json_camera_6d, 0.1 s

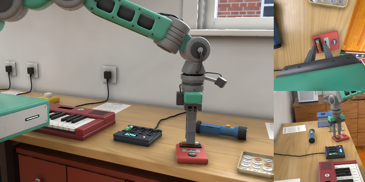R 159 138 886, -1 98 19, -11 19 -98, 30. Camera 355, 1 -98 -19
{"arm": {"position": [0.159, 0.138, 0.886], "rotation": [0.994, 0.029, -0.105, -0.109, 0.192, -0.975], "gripper": 0.030}}

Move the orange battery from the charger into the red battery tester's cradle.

{"arm": {"position": [0.159, 0.108, 0.880], "rotation": [0.994, 0.028, -0.106, -0.109, 0.193, -0.975], "gripper": 0.030}}
